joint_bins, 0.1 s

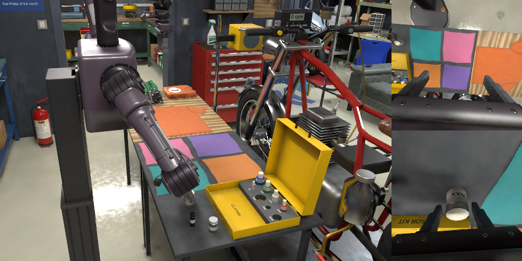R joints 31 40 -92 111 -11 -66 93, 330 -57 43, 42 8 -91, -17 98 0, 59. L joints 16 144 0 113 -84 55 108, 327 408 556, 0 0 -100, 0 100 0, 110. Torso joints 891. Base. Camera -23 -1205 897, 28 86 -42, 95 -30 2

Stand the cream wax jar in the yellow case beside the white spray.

128 128 128 128 128 128 128 120 128 128 128 128 128 128 128 255 128 128 128 128
